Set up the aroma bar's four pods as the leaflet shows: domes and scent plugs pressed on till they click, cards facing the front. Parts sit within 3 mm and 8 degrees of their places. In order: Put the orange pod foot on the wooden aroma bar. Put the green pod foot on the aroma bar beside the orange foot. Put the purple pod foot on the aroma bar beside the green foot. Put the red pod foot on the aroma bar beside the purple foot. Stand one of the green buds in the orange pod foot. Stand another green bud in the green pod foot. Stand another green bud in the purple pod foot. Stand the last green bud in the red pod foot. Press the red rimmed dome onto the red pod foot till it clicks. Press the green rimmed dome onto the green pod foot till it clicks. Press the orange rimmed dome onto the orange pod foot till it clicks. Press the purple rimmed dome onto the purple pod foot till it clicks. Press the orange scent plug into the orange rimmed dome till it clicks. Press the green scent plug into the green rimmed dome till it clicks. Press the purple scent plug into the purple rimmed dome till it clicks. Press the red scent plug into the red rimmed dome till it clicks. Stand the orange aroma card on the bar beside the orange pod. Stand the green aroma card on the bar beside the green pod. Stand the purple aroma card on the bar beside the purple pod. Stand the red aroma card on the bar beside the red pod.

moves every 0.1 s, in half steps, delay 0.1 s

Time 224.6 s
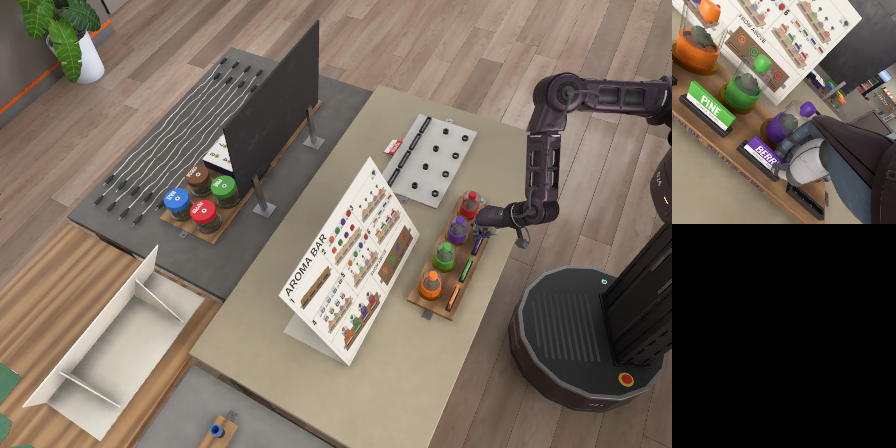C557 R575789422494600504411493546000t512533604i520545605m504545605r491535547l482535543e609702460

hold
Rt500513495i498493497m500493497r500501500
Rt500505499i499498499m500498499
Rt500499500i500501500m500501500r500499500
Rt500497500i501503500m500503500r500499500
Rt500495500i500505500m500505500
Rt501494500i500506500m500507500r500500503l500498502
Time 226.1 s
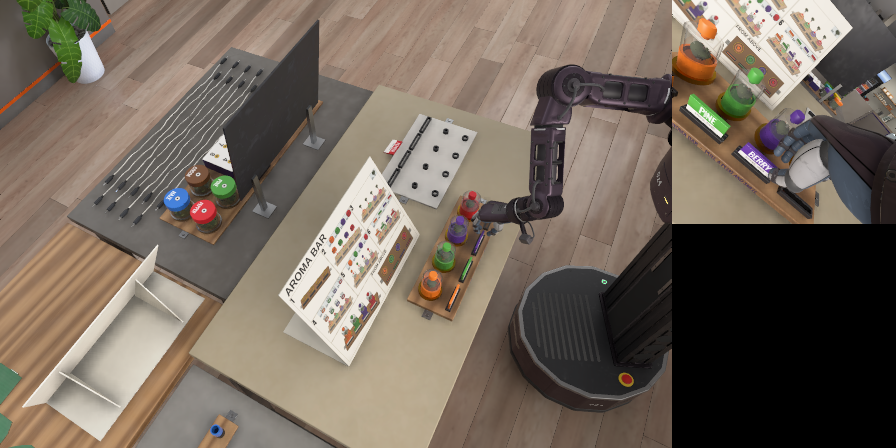C557 R576781422494600504412493546015t513526604i520553605m505553605r492534554l482533548e611696460

R503444499l500500501
R501468498
R501488498
R501498498
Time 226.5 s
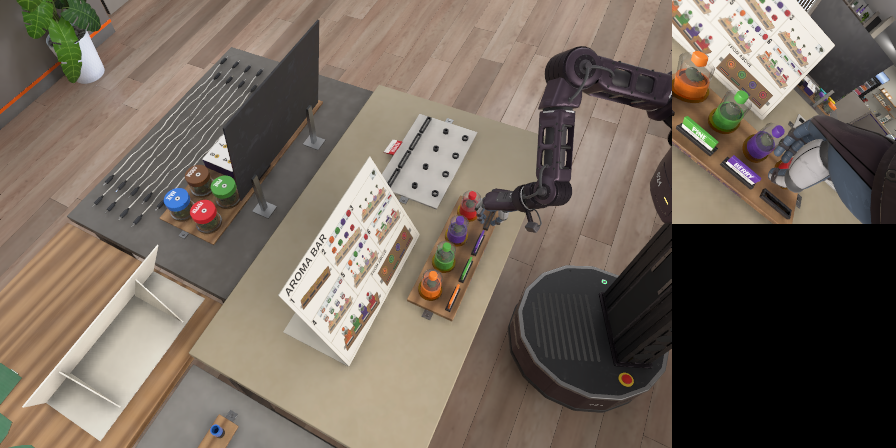C557 R576770422494600504411493546015t513525604i520553605m505553605r492534556l482533550e613688463

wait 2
Rt500499500i500502500m500499500
Rt500492501i500511502m500494495
Rt500479502i498523502m499484480
Rt500470500i495530499m500484465
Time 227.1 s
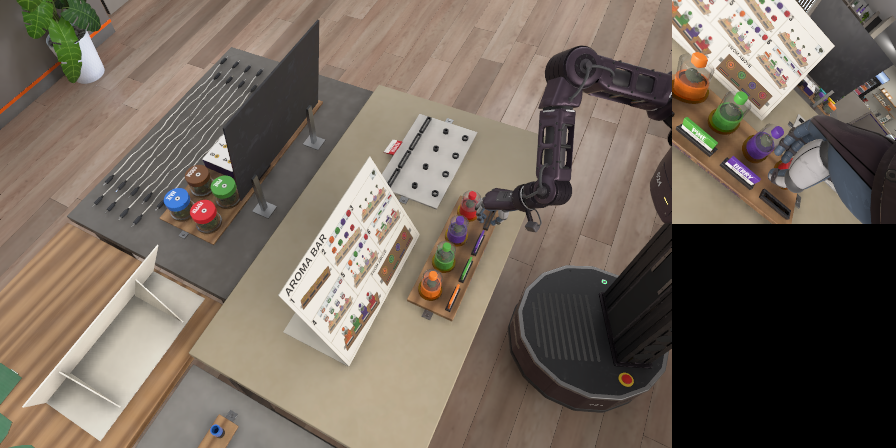C557 R576770422494600504411493546017t513524605i520556606m505551604r492534556l482533550e613688463

Rt500472498i494525497m500492465
Ri495514497m501500479
Rm501501492
Rt500497499m500500497
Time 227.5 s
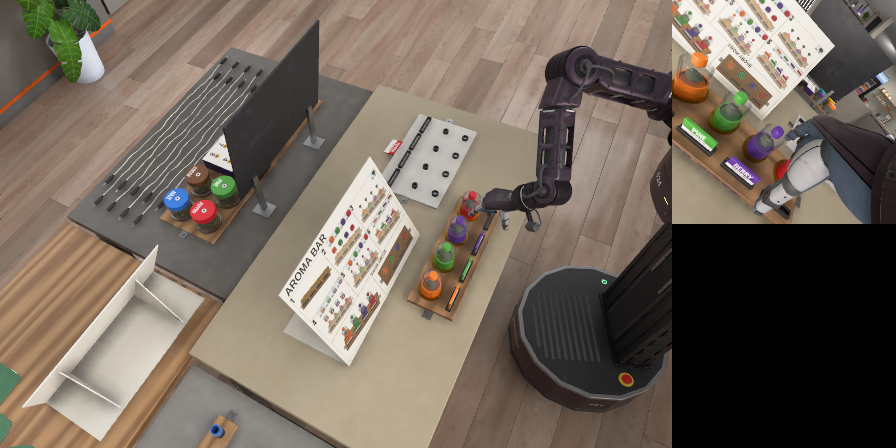C557 R576770422494600504411493546057t513492604i514588604m505537565r492534556l482533550e613688463

hold
Rm500500499
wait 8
R485500522497508505500t500506502i500494502
R466500548495518511500t500512503i500488503m500500499r500500499l501500499
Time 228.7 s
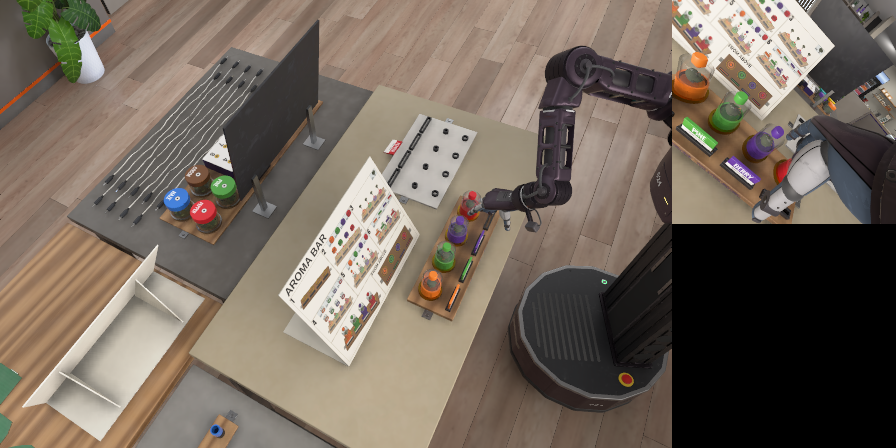C557 R576770422494600504411493546061t513490603i513589604m505537563r492534556l482533550e613688463

R450498574491528514500t500506502i500494502l501500500e504506544
R441498587489532515500t500509502i500491502m500500498r500500498l500500499e506508549
R436498594490534517500t500514501i500487501m500500497r500500497l500500498e505514551
R437500596490536517500t500516501i500484501e506520549
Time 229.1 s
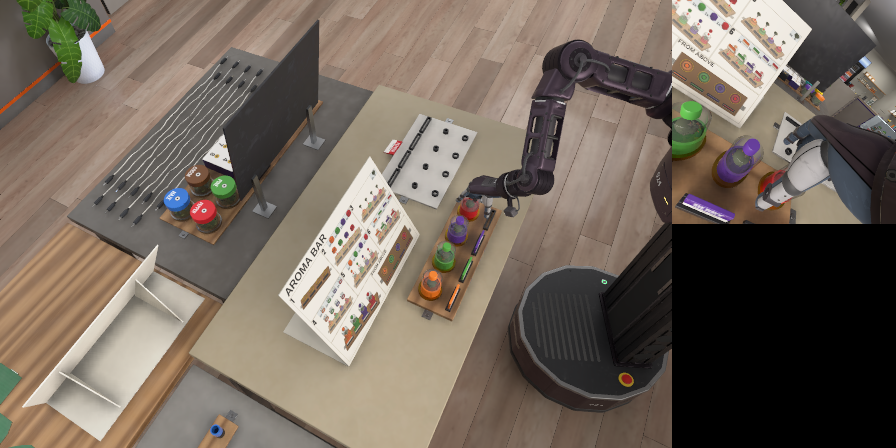C557 R566770435486599500422489561047t513498606i513580607m505537561r492534555l482533549e614690471

R441500598489536519500m500500497r500500498l501501498e506520547
R449500598490534517500t500488498i500513498m500500503r500500503l500500502e507522545
R458498599490534517500t500492498i500508498r500501503l500500502e510518545
R463498602489536519500t500487498i500514498r500500503l500499502
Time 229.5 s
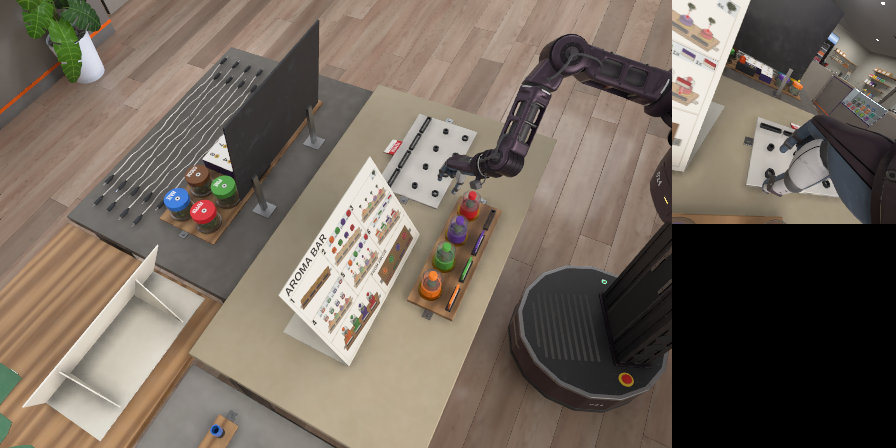C557 R553770455474597497441487580029t513511607i513567608m505537559r492533553l482533547e615694481

R470498605489536519500l500500501e516534556
R475498610489536519500
R483500611490534517500
R487498611490534517500e523532550
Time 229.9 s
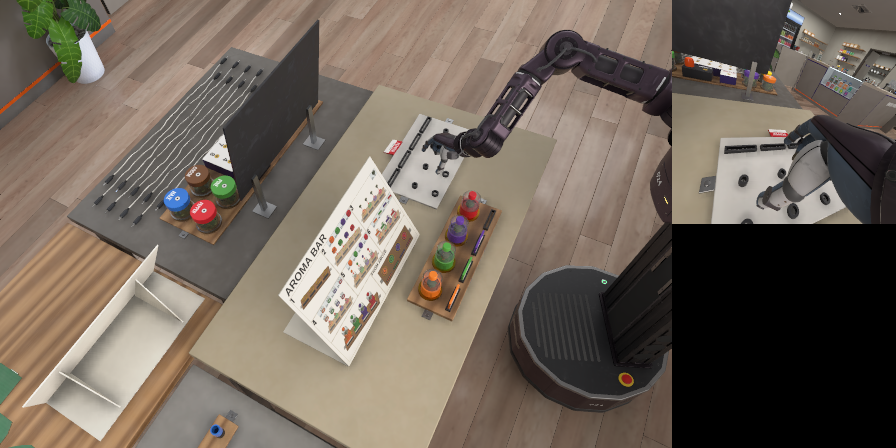C557 R545770477462592496464489593048t513499605i513581606m505537562r492534556l482533550e618700492

R490498610490534517500e523538549
R491500608490534517500e520534538
R492500591493528514500e518528528
R494498564495520511500e509524518
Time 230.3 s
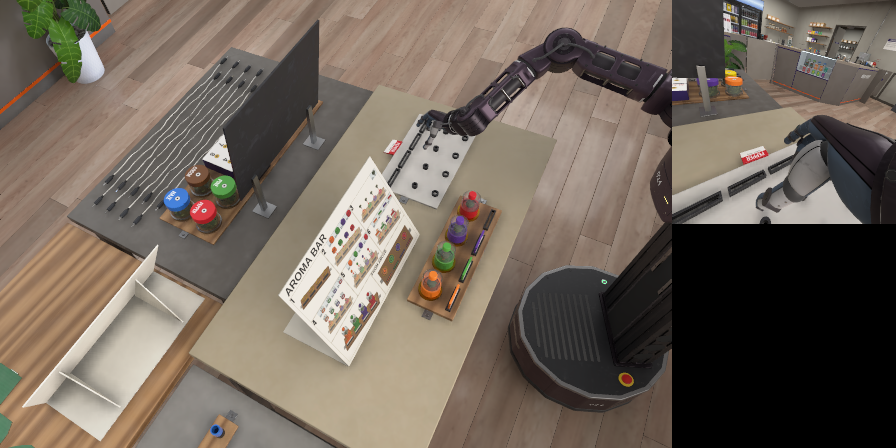C557 R541770501451587500489494599049t513498605i513581606m505537562r492533556l482533550e623707502

R500498533497512505500e507518512
Re503506504
hold
hold
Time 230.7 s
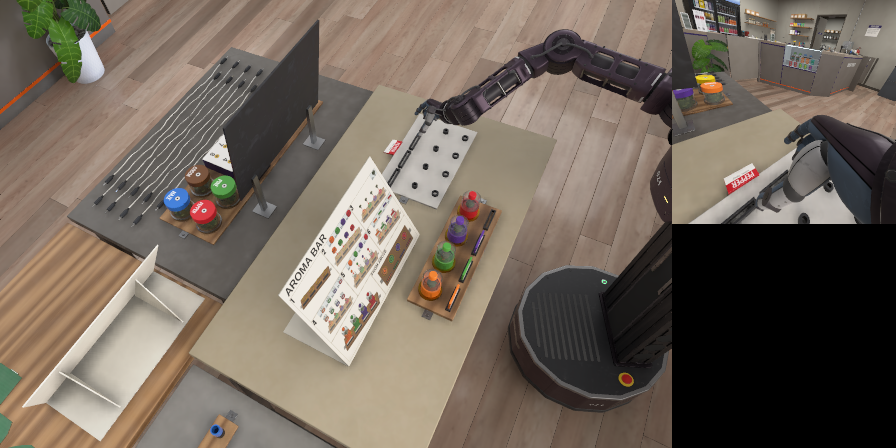C557 R540770510447585502499497600049t513498605i513581606m505537562r492533556l482533550e624710504

hold
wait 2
R500498496
hold
R502498496
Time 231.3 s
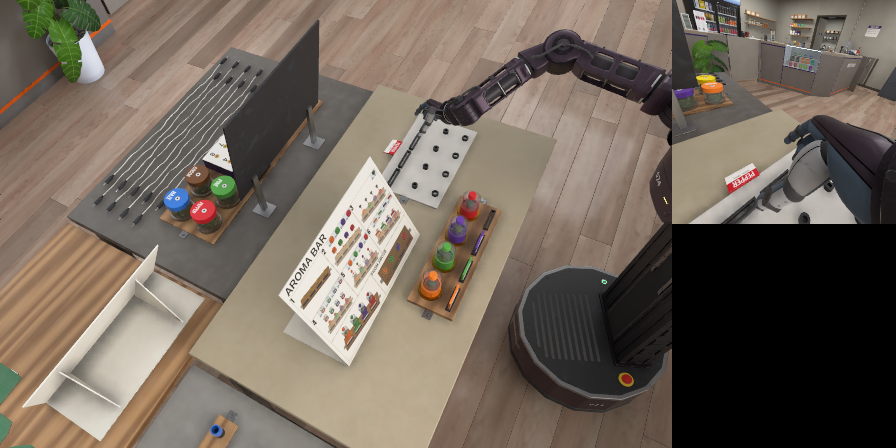C557 R540770509447585503499496600049t513498605i513581606m505537562r492533556l482533550e624710504

hold
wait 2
B501502499
B504507495
B509514489
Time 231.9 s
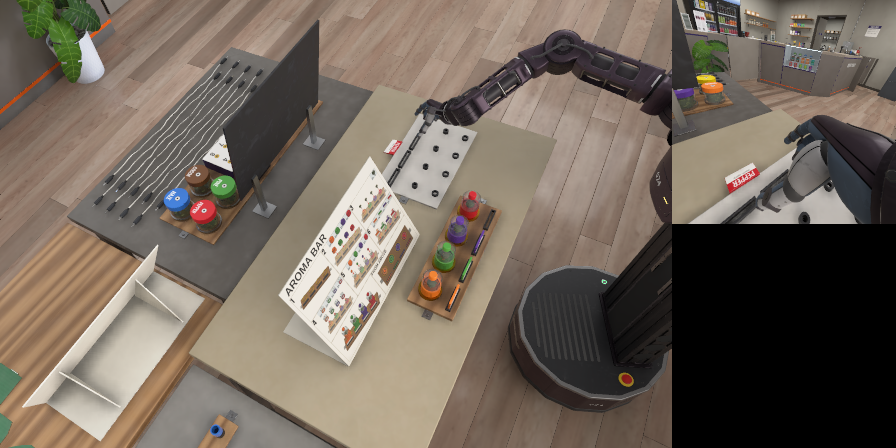C557 R540770509447585503499497600049t513498605i513581606m505537562r492533556l482533550e624710504

B514522482
B518529476
B522535471
B527541467
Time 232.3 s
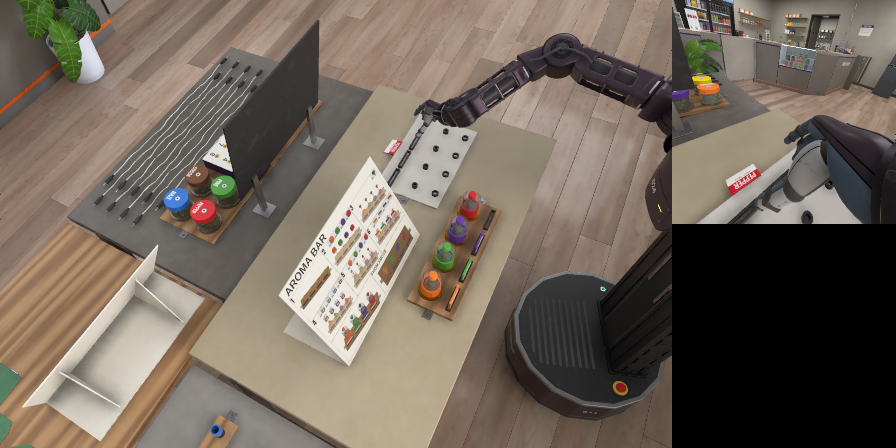C557 R539770509447585505504496600049t513498605i513581606m505537562r492533556l482533550e622710499

B531547462
B534551458
B536554455
B538556453
